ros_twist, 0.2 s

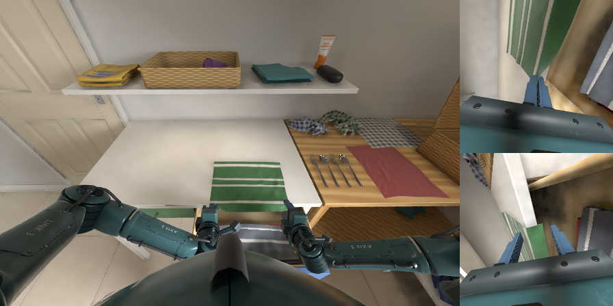R 421 -217 814, 87 0 -50, -50 -1 -87, 56. L 422 64 832, 87 1 -49, -49 -1 -87, 2. Base. Head 0 43. Camera 112 0 1403, 73 0 -68, 0 -100 0

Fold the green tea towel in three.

right_twist: {linear: {x: 0.041, y: 0.001, z: 0.000}, angular: {x: 0.00, y: 0.00, z: 0.00}}
right_gripper: {position: 0.056}
left_twist: {linear: {x: 0.000, y: 0.000, z: 0.000}, angular: {x: 0.00, y: 0.00, z: 0.00}}
left_gripper: {position: 0.000}
cmd_vel: {linear: {x: 0.000, y: 0.000}, angular: {z: 0.00}}
head: {pan: 0.00, tilt: 0.00}
